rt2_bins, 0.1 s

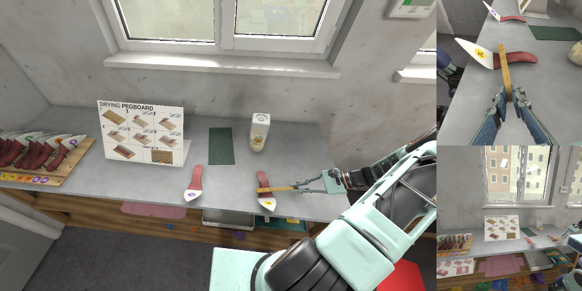R 412 -161 37, 8 78 -62, 94 15 31, 13. Base. Head 6 49. Camera -2 143 761, 66 7 -75, 10 -99 0

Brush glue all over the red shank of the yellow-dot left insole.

0 129 122 128 128 128 128 238 128 128 128 128 128
